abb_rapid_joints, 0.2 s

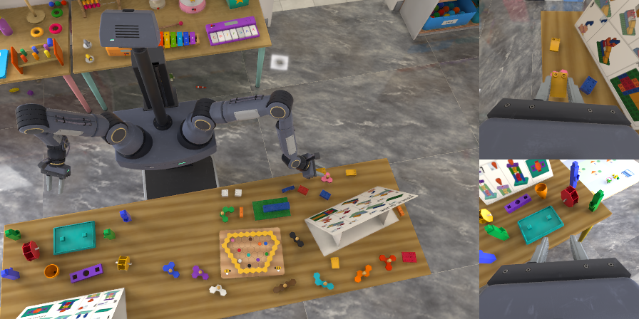R joints 52 21 -41 137 111 57 14, 216 -504 946, 66 -30 -68, -42 -91 0, 42. L joints 67 45 9 98 41 -38 146, 297 713 856, 11 74 -67, 99 -14 0, 31. Torso joints 587. Base. Camera 921 156 2579, -40 10 -91, 18 98 2
T_ROB_R: MoveAbsJ [52.4,21.3,-40.6,137.2,110.7,56.6,13.7], vmax, fine, tool0;
T_ROB_R: g_MoveTo 42.4;
T_ROB_L: MoveAbsJ [66.8,44.8,9.2,97.8,40.7,-38.3,145.8], vmax, fine, tool0;
T_ROB_L: g_MoveTo 30.6;
Set_torso [587.0];
Set_base [0.0,0.0,0.0];

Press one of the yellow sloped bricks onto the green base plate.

T_ROB_L: MoveAbsJ [65.0,44.7,9.7,100.3,42.1,-41.6,146.6], vmax, fine, tool0;
T_ROB_L: g_MoveTo 0.2;
Set_base [0.0,-0.1,0.0];
